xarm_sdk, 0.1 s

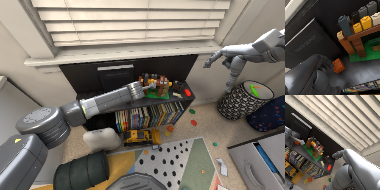R 445 -352 381, 0 0 -100, 100 0 0, 96, tips 15 -12 123, 23 106 124, 6 106 125, -10 41 66, -21 39 60. L 624 -73 67, 0 0 -100, -98 -20 0, 60, tips 14 -10 124, 21 -84 125, 4 -85 125, -12 -85 122, -28 -87 109. Camera 232 -23 628, 57 -19 -80, -22 -97 7
right.set_servo_cartesian([445.0, -352.0, 380.7, -179.9, -0.1, 90.0])
right.set_gripper_position(850)
right.move_thumb(15.0, -12.3, 123.0)
right.move_index(23.2, 105.5, 124.3)
right.move_middle(6.1, 106.3, 125.3)
right.move_ring(-9.8, 40.5, 66.1)
right.move_little(-21.5, 38.8, 59.9)
left.set_servo_cartesian([624.0, -73.4, 67.3, -180.0, 0.2, -78.2])
left.set_gripper_position(527)
left.move_thumb(14.4, -9.8, 124.1)
left.move_index(20.9, -84.1, 125.4)
left.move_middle(4.1, -84.7, 125.3)
left.move_ring(-12.4, -84.9, 121.6)
left.move_little(-27.5, -87.0, 109.1)

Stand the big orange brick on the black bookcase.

right.set_servo_cartesian([445.1, -351.9, 380.6, -180.0, -0.1, 90.0])
right.move_thumb(14.9, -12.0, 123.1)
right.move_index(23.1, 105.6, 124.3)
right.move_middle(5.9, 106.3, 125.3)
right.move_ring(-9.8, 40.7, 66.1)
right.move_little(-21.3, 38.8, 59.8)
left.set_servo_cartesian([624.2, -73.1, 67.3, -179.9, 0.2, -78.2])
left.set_gripper_position(530)
left.move_thumb(14.5, -9.5, 124.1)
left.move_index(20.9, -84.3, 125.4)
left.move_middle(4.2, -84.8, 124.8)
left.move_ring(-12.4, -84.7, 121.6)
left.move_little(-27.9, -87.0, 108.9)
